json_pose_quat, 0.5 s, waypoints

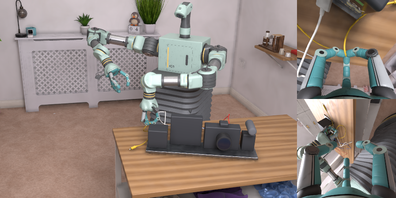R 415 -216 191, 26 70 -67, -93 -2 -38, 56, tips 0 -36 147, 32 18 146, -31 18 147. L 528 9 59, 0 0 -100, 98 -18 0, 0, tips 0 6 133, 6 -5 133, -7 -4 135. Base. Camera 2039 725 854, -84 -40 -36, -44 90 2
{"right": {"position": [0.415, -0.216, 0.191], "rotation": [0.384, -0.701, 0.585, 0.138], "gripper": 0.056, "thumb": [0.000, -0.036, 0.147], "index": [0.032, 0.018, 0.146], "middle": [-0.031, 0.018, 0.147]}, "left": {"position": [0.528, 0.009, 0.059], "rotation": [0.001, 0.767, 0.642, 0.000], "gripper": 0.000, "thumb": [0.000, 0.006, 0.133], "index": [0.006, -0.005, 0.133], "middle": [-0.007, -0.004, 0.135]}, "base": [0.000, 0.000, 0.000]}

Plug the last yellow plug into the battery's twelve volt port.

{"right": {"index": [0.031, 0.018, 0.146], "middle": [-0.032, 0.018, 0.146]}, "left": {"position": [0.508, -0.018, 0.140], "rotation": [0.119, 0.888, 0.445, -0.006], "gripper": 0.015, "thumb": [0.000, -0.011, 0.119], "index": [-0.015, 0.009, 0.112], "middle": [0.017, 0.010, 0.109]}}
